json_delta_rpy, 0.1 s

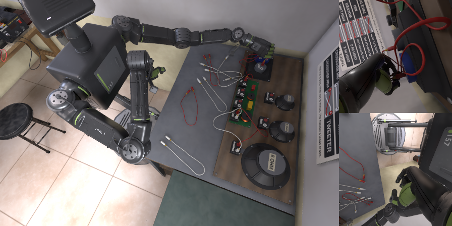R 291 85 218, 32 76 -57, -68 -23 -70, 10, tips 17 29 106, 18 65 107, 6 44 74, -10 40 66, -21 39 60. L 768 510 89, 74 55 -38, -62 78 -7, 0, tips 16 -35 106, 19 -55 109, 7 -45 63, -10 -43 57, -22 -41 52. Base. Camera 567 -359 807, -24 40 -88, 93 36 -9

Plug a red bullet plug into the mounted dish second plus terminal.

{"left": {"grip": 0.01, "index": {"index_x": -0.1, "index_y": 1.0, "index_z": -1.0}}}
